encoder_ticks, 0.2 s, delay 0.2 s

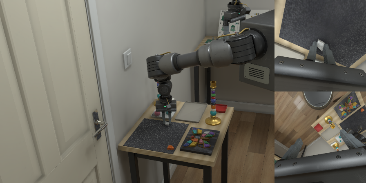R joints 133 8 -86 126 -69 39 -143, 316 -32 484, 0 0 -100, 0 100 0, 110. L joints 73 26 -109 75 -61 -8 94, 540 246 24, 0 0 -100, 72 70 0, 20. Torso joints 856. Camera -698 1339 989, 73 -54 -42, -62 -78 -9
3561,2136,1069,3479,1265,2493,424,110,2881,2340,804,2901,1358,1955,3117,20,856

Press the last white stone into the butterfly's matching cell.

3562,2136,1069,3478,1265,2495,423,110,2939,2382,765,3039,1354,1951,3013,13,855
